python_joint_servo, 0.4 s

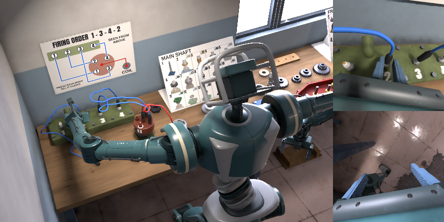R joints 48 101 -115 124 -135 35 -90, 137 -431 695, 0 0 -100, -70 -71 0, 110. L joints 71 61 -90 59 119 -25 -39, 646 485 849, 74 -17 -65, -25 -97 -3, 21. Torso joints 361. Base. Camera -785 543 2211, 67 -24 -70, -37 -93 -3
right.servo_j([0.845, 1.759, -1.999, 2.171, -2.351, 0.618, -1.569])
right.gripper.move(0.110)
left.servo_j([1.236, 1.062, -1.568, 1.024, 2.080, -0.439, -0.676])
left.gripper.move(0.021)
torso.move(0.361)
base.move(0.000, 0.000, 0.000)

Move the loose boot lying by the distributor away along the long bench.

right.servo_j([0.845, 1.761, -1.997, 2.173, -2.348, 0.619, -1.572])
left.servo_j([1.306, 1.293, -1.686, 1.317, 2.015, -0.393, -0.540])
left.gripper.move(0.026)
torso.move(0.360)
